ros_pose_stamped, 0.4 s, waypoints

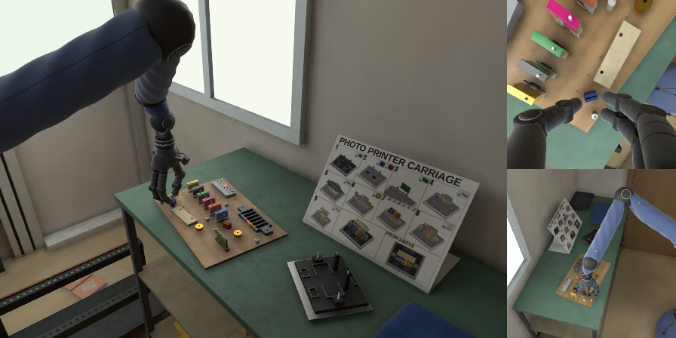R 424 -805 52, -2 3 -100, -59 81 3, 30, tips 0 -27 176, 15 26 178, -15 26 178. Base. Camera -692 -567 736, 79 -39 -47, -45 -89 -1
pose: {position: {x: 0.4237, y: -0.8055, z: 0.0523}, orientation: {x: 0.308, y: -0.951, z: -0.016, w: 0.006}}
gripper: {position: 0.0304}
thumb: {thumb_x: 0.0000, thumb_y: -0.0270, thumb_z: 0.1763}
index: {index_x: 0.0152, index_y: 0.0259, index_z: 0.1779}
middle: {middle_x: -0.0152, middle_y: 0.0259, middle_z: 0.1779}
base: {forward: 0.0000, left: 0.0000, turn_left: 0.000}

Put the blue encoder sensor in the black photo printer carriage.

pose: {position: {x: 0.4237, y: -0.8055, z: 0.0363}, orientation: {x: 0.309, y: -0.951, z: -0.017, w: 0.008}}
gripper: {position: 0.0308}
thumb: {thumb_x: 0.0000, thumb_y: -0.0273, thumb_z: 0.1763}
index: {index_x: 0.0152, index_y: 0.0262, index_z: 0.1776}
middle: {middle_x: -0.0152, middle_y: 0.0262, middle_z: 0.1776}
base: {forward: 0.0001, left: 0.0001, turn_left: 0.000}
